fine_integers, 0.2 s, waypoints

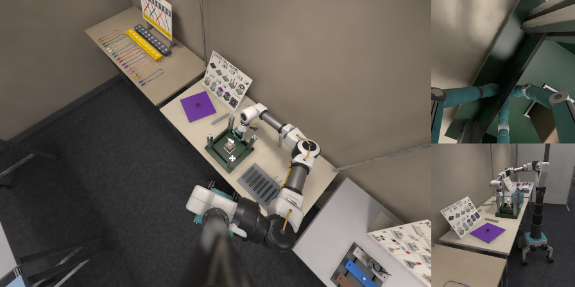R 516 48 928, -10 3 -99, -92 38 10, 4, tips 0 -12 199, 5 4 200, -6 4 200. Base. Head 24 69. Camera 29 18 1994, 33 15 -93, 40 -92 0
51599,4779,92840,17037,-25526,-1186,437,0,-1202,19906,505,398,20048,-606,407,20008,0,0,0,4151,11997

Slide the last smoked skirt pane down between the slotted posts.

51679,4780,94867,17035,-25530,-1194,741,0,-1355,19856,704,496,19948,-697,437,19936,6,-4,0,4154,11998
